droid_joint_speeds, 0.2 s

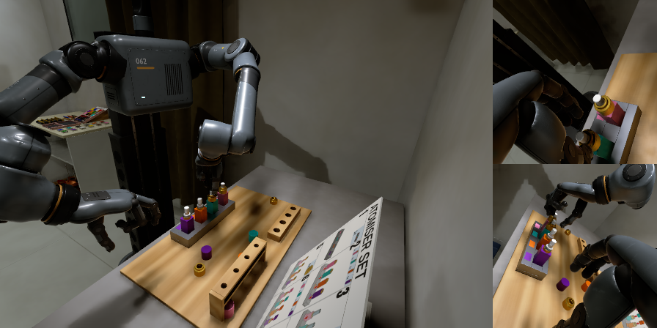R joints 10 58 -2 94 110 -85 -73, 491 -327 158, 2 27 -96, 11 96 27, 74, tips 17 2 124, 28 91 125, 6 94 125, -13 40 67. L joints 98 9 -121 58 -39 89 21, 434 -50 129, 0 1 -100, 88 -47 0, 36, tips 17 -20 123, 26 -73 125, 6 -72 124, -13 -40 67. Torso joints 705. Camera 925 -481 493, -58 70 -40, 76 65 4

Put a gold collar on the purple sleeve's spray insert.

[0.27, -0.22, -0.57, 0.11, -0.72, 0.57, 0.58, 0.42, 0.003, 0.036, 0.001, -0.003, -0.038, 0.001, 0.000, -0.041, 0.000, 0.000, 0.000, 0.000, -0.08, 0.55, 0.05, 0.36, 0.27, -0.13, 0.55, 0.63, 0.000, 0.000, 0.000, 0.000, 0.000, 0.000, 0.000, 0.000, 0.000, 0.000, 0.000, 0.000, 0.000]
